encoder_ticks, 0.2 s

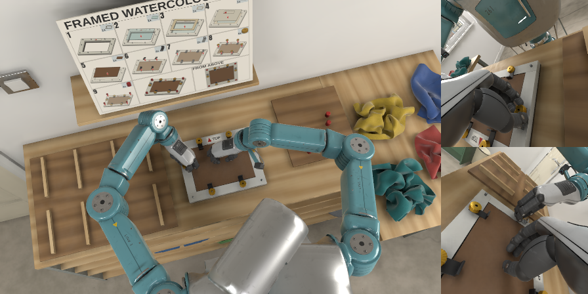R joints 85 28 -78 100 79 -59 -6, 504 -1 851, 1 1 -100, 26 96 1, 16, tips 15 33 123, 23 63 125, 6 65 125. L joints 95 27 -86 69 120 -92 -96, 517 125 855, 0 -1 -100, 74 67 -1, 11, tips 18 -33 124, 24 -60 125, 6 -58 124. Torso joints 203. Base. Camera 65 119 2159, 35 -9 -93, -25 -97 0
3020,2369,1162,3189,2946,1381,1980,16,15,33,123,23,63,125,6,65,125,3128,2354,1072,2834,3419,1006,956,11,18,-33,124,24,-60,125,6,-58,124,203,0,0,2048

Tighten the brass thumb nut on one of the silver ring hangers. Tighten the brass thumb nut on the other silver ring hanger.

3014,2370,1156,3185,2941,1382,1976,23,15,28,125,24,65,125,6,67,126,3130,2352,1070,2838,3415,1003,957,0,14,-54,116,22,-48,120,6,-50,120,203,0,0,2048
